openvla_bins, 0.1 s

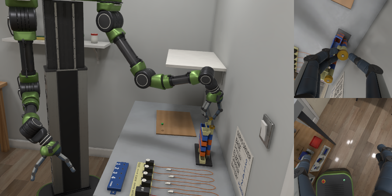R -420 346 1206, 17 98 -14, -90 9 -42, 126, tips 0 -88 137, 12 87 139, -12 87 139. L 343 101 1449, -12 94 31, 96 4 27, 26, tips 0 22 145, 12 -21 146, -12 -21 146. Base. Camera 1556, 5 -94 -33

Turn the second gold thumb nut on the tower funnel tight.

128 128 128 128 128 128 255 128 128 128 128 128 128 128 128 128 128 128 128 131 88 114 53 128 128 128 128 128 128 128 127 128 128 128 128
